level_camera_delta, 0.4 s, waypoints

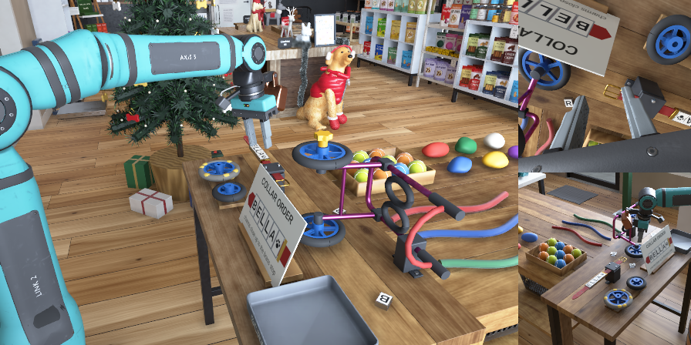R -3 372 944, 15 99 2, -76 11 64, 39. Camera 598, -1 44 90, 100 1 0

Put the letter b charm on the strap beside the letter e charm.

R536493348510558493500
